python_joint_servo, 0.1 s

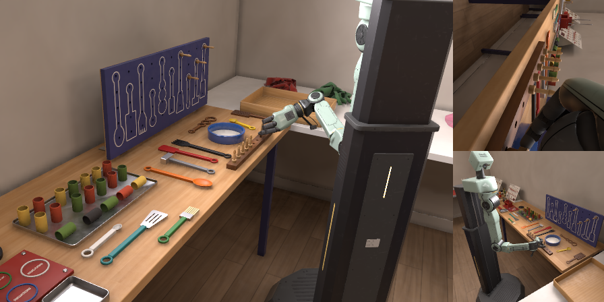R joints -9 -5 112 65 -95 -139, 423 274 50, 48 67 -56, -80 60 3, 3, tips 22 39 149, 21 70 150, 8 53 77, -13 51 68. Torso joints 638. Base. Camera -1281 648 744, 90 -11 -42, -10 -99 5
arm.servo_j([-0.162, -0.080, 1.961, 1.130, -1.653, -2.418])
arm.gripper.move(0.003)
arm.move_thumb(0.022, 0.039, 0.149)
arm.move_index(0.021, 0.070, 0.150)
arm.move_middle(0.008, 0.053, 0.077)
arm.move_ring(-0.013, 0.051, 0.068)
torso.move(0.638)
base.move(0.000, 0.000, 0.000)

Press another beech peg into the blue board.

arm.servo_j([-0.162, -0.081, 1.952, 1.129, -1.649, -2.427])
arm.gripper.move(0.000)
arm.move_thumb(0.023, 0.047, 0.147)
arm.move_index(0.022, 0.064, 0.148)
arm.move_ring(-0.013, 0.051, 0.069)
